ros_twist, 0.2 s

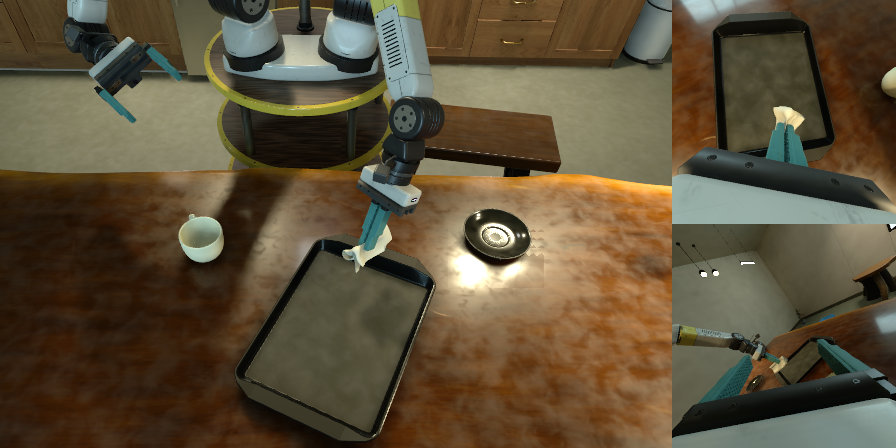R 535 -262 318, 72 69 -7, 62 -68 -38, 110. L 739 163 122, 31 -28 -91, -71 -71 -3, 3. Camera 1364 93 874, -67 1 -75, -1 100 1

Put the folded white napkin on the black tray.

right_twist: {linear: {x: 0.000, y: 0.002, z: 0.000}, angular: {x: 0.00, y: 0.00, z: 0.00}}
right_gripper: {position: 0.110}
left_twist: {linear: {x: 0.190, y: 0.087, z: -0.052}, angular: {x: -0.14, y: -0.07, z: 0.67}}
left_gripper: {position: 0.003}
